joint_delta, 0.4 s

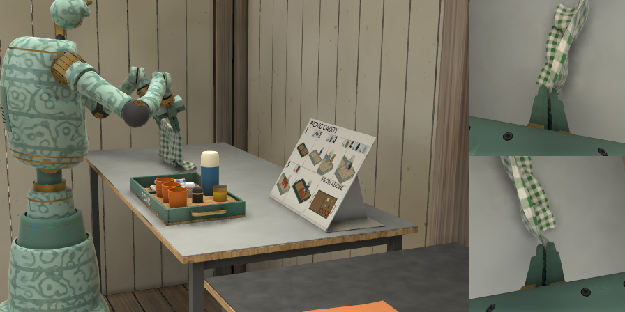R joints 53 49 -48 124 90 -102 5, 468 -181 180, 37 26 -89, 93 -10 35, 2. L joints 49 20 -45 118 86 -129 20, 470 59 179, 36 -26 -90, -93 -9 -35, 2. Torso joints 341. Base. Camera -321 -2605 556, 39 90 -19, 92 -39 0

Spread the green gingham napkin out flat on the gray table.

R400544487593392551531498 L400527473590412525509498
